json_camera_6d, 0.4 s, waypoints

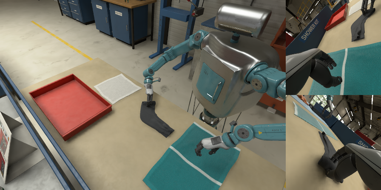R 49 57 1182, -3 92 38, -3 38 -92, 25, tips 15 28 124, 21 68 125, 4 67 126. L 304 280 795, -1 74 67, 100 4 -3, 36, tips 15 -21 124, 21 -72 125, 4 -72 125. Base. Camera 1675, 1 -74 -67
{"right": {"position": [0.049, 0.057, 1.182], "rotation": [0.999, 0.039, -0.020, -0.033, 0.383, -0.923], "gripper": 0.025, "thumb": [0.015, 0.028, 0.124], "index": [0.021, 0.068, 0.125], "middle": [0.004, 0.067, 0.126]}, "left": {"position": [0.304, 0.280, 0.795], "rotation": [0.051, -0.668, 0.742, 0.999, 0.040, -0.032], "gripper": 0.036, "thumb": [0.015, -0.021, 0.124], "index": [0.021, -0.072, 0.125], "middle": [0.004, -0.072, 0.125]}, "base": [0.000, 0.000, 0.000]}

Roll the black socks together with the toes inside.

{"right": {"position": [0.049, 0.066, 1.182], "rotation": [0.999, 0.039, -0.022, -0.033, 0.293, -0.956], "gripper": 0.011, "thumb": [0.015, 0.033, 0.124], "index": [0.021, 0.058, 0.125], "middle": [0.004, 0.058, 0.125]}, "left": {"position": [0.303, 0.281, 0.795], "rotation": [0.051, -0.669, 0.742, 0.999, 0.040, -0.032], "gripper": 0.036, "thumb": [0.015, -0.021, 0.124], "index": [0.021, -0.072, 0.125], "middle": [0.004, -0.073, 0.125]}, "base": [0.000, 0.001, 0.000]}
